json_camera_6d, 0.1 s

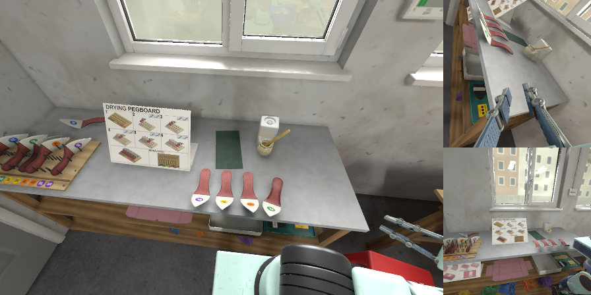R 582 269 624, -59 -29 76, 23 -96 -18, 28. Base. Head 6 49. Camera 763, 0 -66 -75
{"arm": {"position": [0.582, 0.269, 0.624], "rotation": [-0.776, -0.071, -0.627, 0.234, -0.955, -0.182], "gripper": 0.028}, "base": [0.000, 0.000, 0.000], "head": [0.101, 0.852]}

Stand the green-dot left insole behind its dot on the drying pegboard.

{"arm": {"position": [0.581, 0.269, 0.624], "rotation": [-0.777, -0.071, -0.626, 0.234, -0.955, -0.181], "gripper": 0.028}, "base": [0.000, 0.010, 0.000], "head": [0.098, 0.850]}
